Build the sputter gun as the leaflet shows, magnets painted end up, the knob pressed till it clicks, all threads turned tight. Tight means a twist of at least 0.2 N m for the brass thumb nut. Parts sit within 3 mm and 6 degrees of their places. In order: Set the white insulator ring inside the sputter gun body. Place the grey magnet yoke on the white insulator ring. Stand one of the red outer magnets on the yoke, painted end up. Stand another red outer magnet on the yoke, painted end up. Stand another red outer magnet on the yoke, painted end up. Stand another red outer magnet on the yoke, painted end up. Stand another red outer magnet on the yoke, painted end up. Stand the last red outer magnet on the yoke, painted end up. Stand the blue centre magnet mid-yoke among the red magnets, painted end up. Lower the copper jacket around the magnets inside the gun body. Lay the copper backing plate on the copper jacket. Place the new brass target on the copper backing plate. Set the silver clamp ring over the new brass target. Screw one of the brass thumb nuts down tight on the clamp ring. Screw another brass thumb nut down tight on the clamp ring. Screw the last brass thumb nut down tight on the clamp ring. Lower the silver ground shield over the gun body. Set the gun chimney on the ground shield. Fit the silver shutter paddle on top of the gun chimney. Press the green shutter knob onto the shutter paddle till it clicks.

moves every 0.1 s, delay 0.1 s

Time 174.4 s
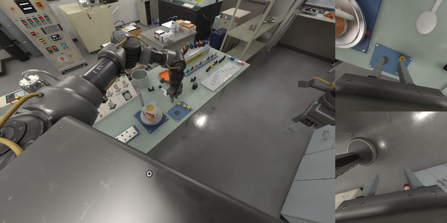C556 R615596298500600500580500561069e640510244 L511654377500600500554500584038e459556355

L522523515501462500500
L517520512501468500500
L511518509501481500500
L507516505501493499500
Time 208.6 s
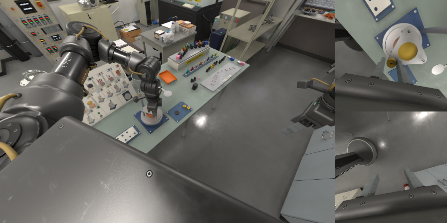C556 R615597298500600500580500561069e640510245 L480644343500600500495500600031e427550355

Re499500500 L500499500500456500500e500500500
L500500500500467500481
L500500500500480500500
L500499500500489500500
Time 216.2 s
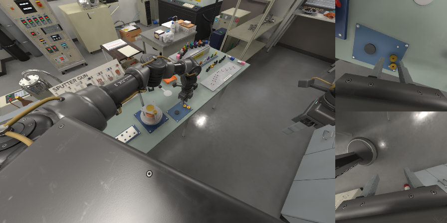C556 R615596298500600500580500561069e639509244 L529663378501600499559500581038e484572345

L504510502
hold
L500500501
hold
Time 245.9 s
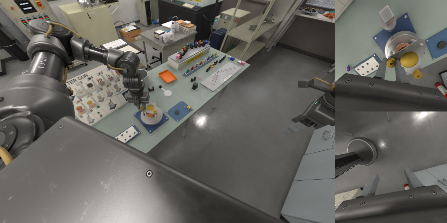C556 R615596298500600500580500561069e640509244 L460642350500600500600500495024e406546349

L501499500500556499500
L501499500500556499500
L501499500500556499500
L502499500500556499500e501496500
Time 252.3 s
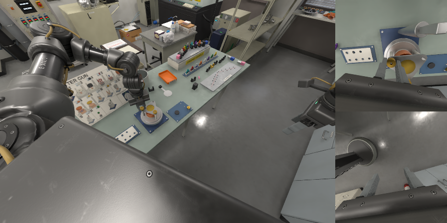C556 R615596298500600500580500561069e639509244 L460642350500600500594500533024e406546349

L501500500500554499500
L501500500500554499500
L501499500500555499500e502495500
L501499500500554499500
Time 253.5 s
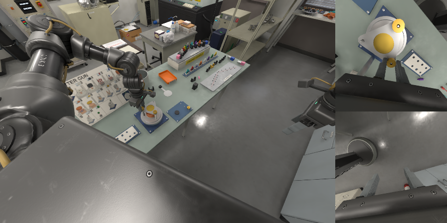C556 R615596298500600500580500561069e640509244 L459643350500600500464499407024e407544349

L501499499500530500500
L501499499500524500500
L501499499499522500500
L501499499499513500500
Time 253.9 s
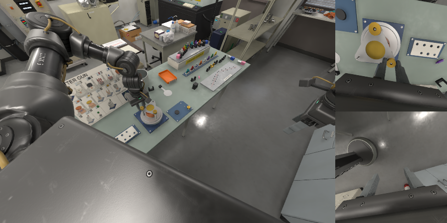C556 R615596298500600500580500561069e639509244 L459642350500600500418500443024e407542349

L501499500
L501499500500501500500
hold
hold
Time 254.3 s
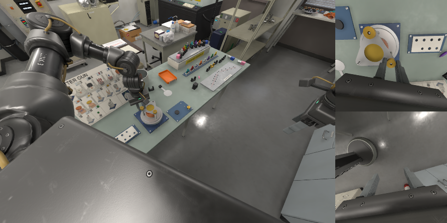C556 R615596298500600500580500561069e639509244 L460642350500600499412499453023e407542349

hold
L501499500500508500500
L501499500500516499500e501496500
L501499500500513499500
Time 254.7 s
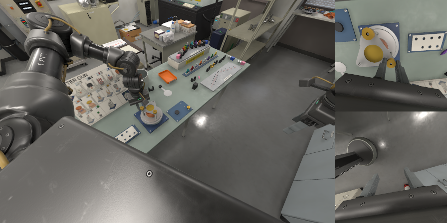C556 R615596298500600500580500561069e639509244 L460642350500600499408499460023e408542349

hold
hold
hold
L501499500500500500510
L501499500500500500509
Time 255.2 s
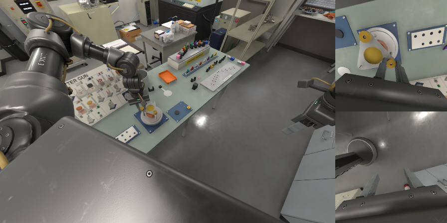C556 R615597298500600500580500561069e640509244 L460643350500600499406500467023e408542349

hold
hold
L500500500500498500500
L499500500500486500500
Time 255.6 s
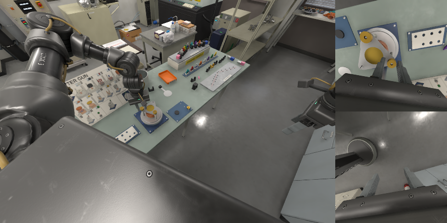C556 R615597298500600500580500561069e639509244 L460643350500600499406500467032e407542349

L499500500500472501500
L499500500500465501500
L500500500500467500500
L500500500500479500500
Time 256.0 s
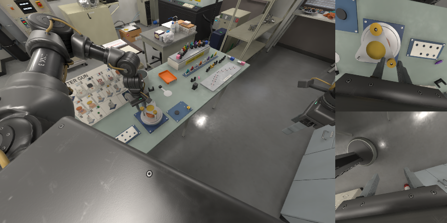C556 R615597298500600500580500561069e640509244 L460643350500600499425499433032e408543349

L500500499500492500500
hold
hold
L500500500500500500480
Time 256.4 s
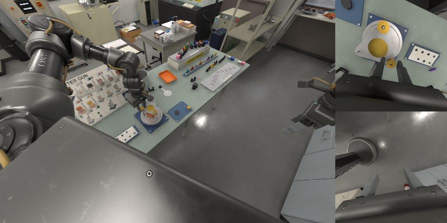C556 R615597298500600500580500561069e639509244 L460643350500600499435499424032e407544349

hold
hold
hold
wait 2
L500499500500509500500
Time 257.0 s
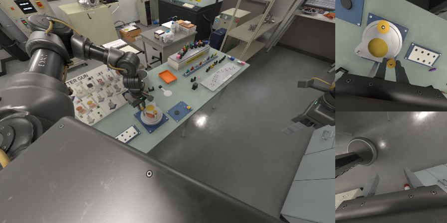C556 R615597298500600500580500561069e639509244 L460643350500600499435499424023e407544349

L500499500500517500500
L500499500500513500500
hold
hold
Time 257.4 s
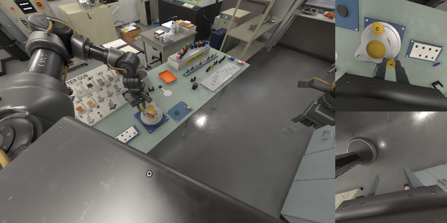C556 R615597298500600500580500561069e639509244 L460643349500600499424499435023e407544349

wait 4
L501499500500501500500
hold
hold
L501499500500510500500
L501499500500517500500e500496500
L500499500500514500500
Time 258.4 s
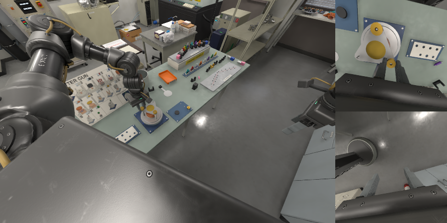C556 R615597298500600500580500561069e640509244 L460643349500600499421499439023e407544349

hold
hold
hold
L501499500500501500511
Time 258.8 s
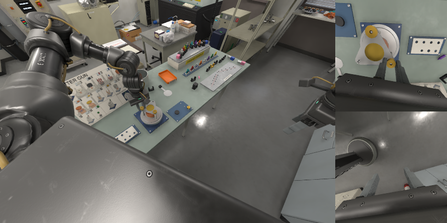C556 R615596298500600500580500561069e639509244 L460642349500600499415499448023e407542349

hold
hold
hold
hold
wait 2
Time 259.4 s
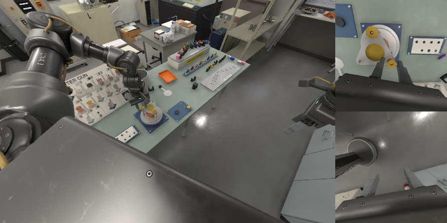C556 R615596298500600500580500561069e639509244 L460642350500600499414499448034e408542349

hold
L499500500
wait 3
L502492500
L505484501500499500500
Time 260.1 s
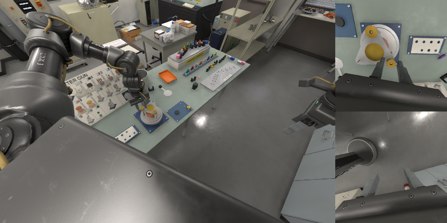C556 R615596298500600500580500561069e639509244 L460642350500600499414499448034e407542349

L510484503500492500500
L516491504500482500500
L525497508500472500500
L533501511500464500504e532500510
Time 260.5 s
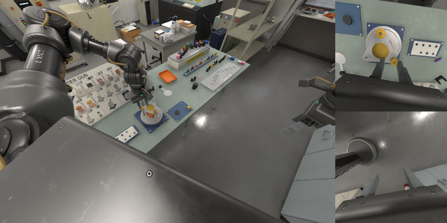C556 R615596298500600500580500561069e639509244 L464636351500600499422499438034e410539350

L540503513500460500500e540501511
L544505513500459500500
L546507514501459499500
L546510514501459499500
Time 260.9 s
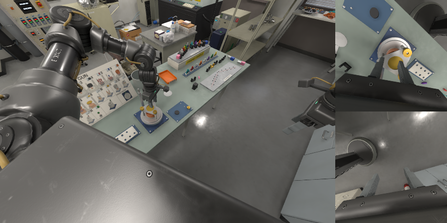C556 R615596298500600500580500561069e639509244 L479638356500600499466499406038e426540354

L541510513500459500500
L536511511500459500500
L530512510501459500500
L528513508501459499500
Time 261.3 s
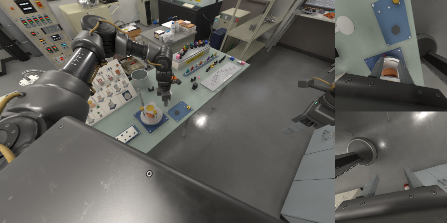C556 R615596298500600500580500561069e639509244 L497642362500600499525499403038e442547356

L529514509500459499500
L530516510500459500500e531518496
L533518511500459500500e535518494
L535519511501459500500
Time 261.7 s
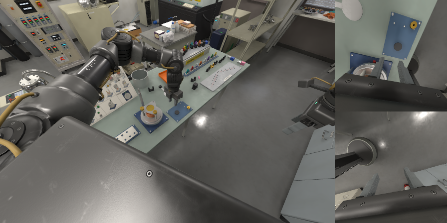C556 R615596298500600500580500561069e640509244 L509649366501600500576499434038e455555356

L535518511501460500500
L535518511500459500500
L534519511500459500500
L533518510501460500500
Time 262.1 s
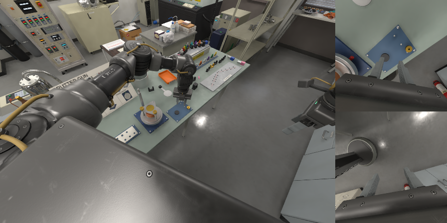C556 R615596298500600500580500561069e639509244 L524657371500600500599500489038e471564351

L529515509501463500500
L523513507501468500500
L515514505501481500500
L509515503500493500500
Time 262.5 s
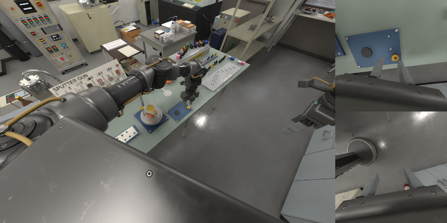C556 R615596298500600500580500561069e639509244 L535663374500600500593500536038e490572341

L504510503
hold
hold
hold
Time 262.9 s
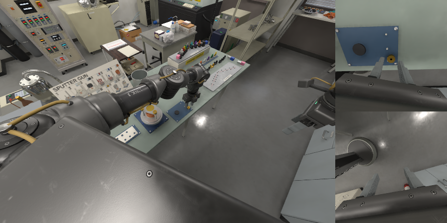C556 R615596298500600500580500561069e639509244 L538668375500600500588500547038e500576334

hold
hold
hold
L500506500501502500500
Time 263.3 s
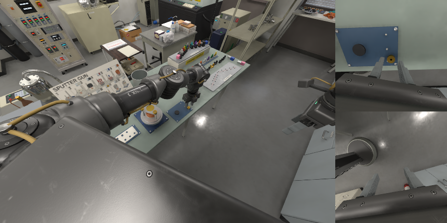C556 R615596298500600500580500561069e639509244 L538668375500600500588500547038e500576334

L499512500500503500500e501506496
L499515499500503500500e505510492
L500512500e507510490
Le505507493
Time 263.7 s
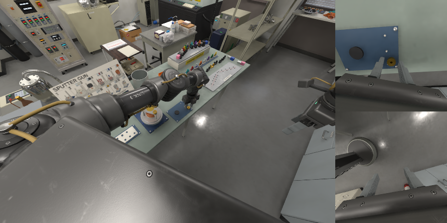C556 R615596298500600500580500561069e639509244 L538672375500600500590500543038e501578332

hold
L500500500
hold
hold
L500500500500500500478
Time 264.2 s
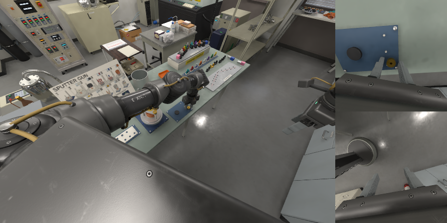C556 R615596298500600500580500561069e639509244 L538673375500600500590500543038e502580330

hold
hold
hold
hold
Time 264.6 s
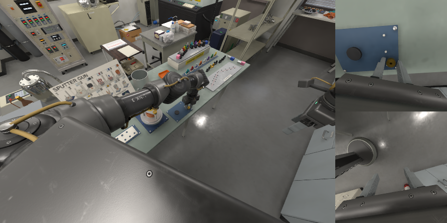C556 R615596298500600500580500561069e639509244 L538673376500600500590500543031e502580330

hold
hold
L500500500500500500490
hold
hold
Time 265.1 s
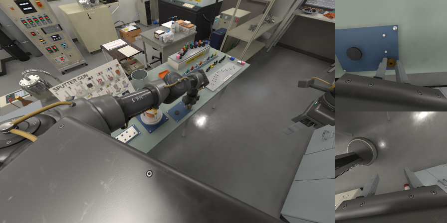C556 R615596298500600500580500561069e639509244 L538673376500600500590500543023e502580330

L499492500e491490512
L499482499e482480522
L497471500e473472528
L493467498499499500500
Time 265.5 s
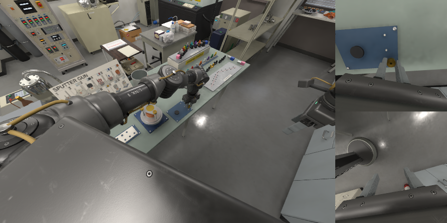C556 R615597298500600500580500561069e639509244 L538669375500600501590500543023e498576335

L486470498499494500500
L479476496499487500500
L470480496500477499500e452484527
L462482494500470499500e447480525
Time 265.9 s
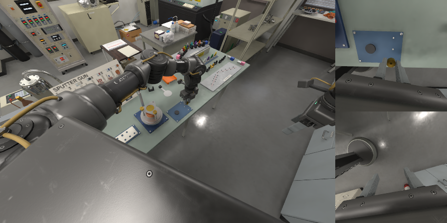C556 R615597298500600500580500561069e639509245 L532657374500600501584500555023e484567346

L454482492499466500500e446475521
L451482491499465500500e447475516
L449481491499464500500e448474513
L449481490498464500500e448477509
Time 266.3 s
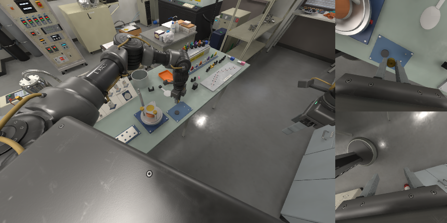C556 R615597298500600500580500561069e640509244 L516650372501600501553498585023e462557354

Re500498501 L450480491498465500500e450479504
Re499499501 L450481491499465501500e451481501
L449482491499465501500e450484498
L452482492499466500500e453480495
